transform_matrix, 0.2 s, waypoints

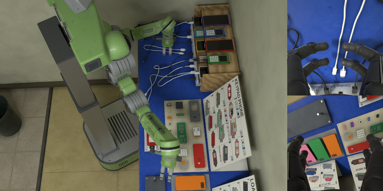R 98 -601 1007, 0 0 -100, 70 71 0, 126, tips 18 -74 147, 18 74 147, -18 74 147, -18 -74 147. L 474 74 827, 0 0 -100, 55 84 0, 24, tips 19 20 131, 18 -20 131, -18 -20 130, -18 20 130. Base. Camera -124 -968 2527, 17 44 -88, 88 -47 -6
right matrix: -0.711 0.703 0.000 0.098 0.703 0.711 -0.002 -0.601 -0.002 -0.001 -1.000 1.007; gripper: 0.126; thumb: 0.018 -0.074 0.147; index: 0.018 0.074 0.147; middle: -0.018 0.074 0.147; ring: -0.018 -0.074 0.147
left matrix: -0.838 0.546 0.003 0.474 0.546 0.838 -0.004 0.074 -0.005 -0.002 -1.000 0.827; gripper: 0.024; thumb: 0.019 0.020 0.131; index: 0.018 -0.020 0.131; middle: -0.018 -0.020 0.130; ring: -0.018 0.020 0.130
base: 0.000 0.000 0.000

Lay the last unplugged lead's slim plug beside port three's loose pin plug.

right matrix: -0.711 0.703 0.001 0.098 0.703 0.711 -0.003 -0.601 -0.002 -0.002 -1.000 1.007
left matrix: -0.803 0.596 0.020 0.489 0.596 0.802 0.028 0.071 0.000 0.034 -0.999 0.816; gripper: 0.013; thumb: 0.019 0.014 0.131; index: 0.018 -0.015 0.131; middle: -0.018 -0.015 0.130; ring: -0.018 0.015 0.130
